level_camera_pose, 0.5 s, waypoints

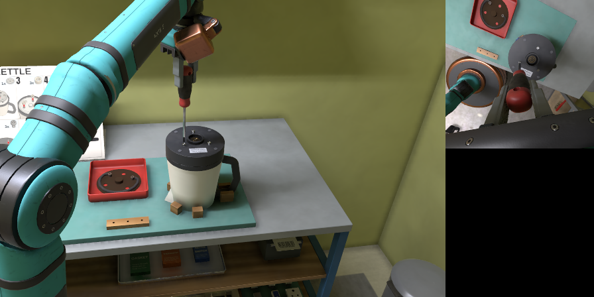R -59 412 925, 0 100 0, 68 0 74, 31. Base. Camera 811, 4 54 84, 100 -7 0
R485603481500600500568500574031 B500500500

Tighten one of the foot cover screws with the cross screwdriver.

R485603481500600500456500590022
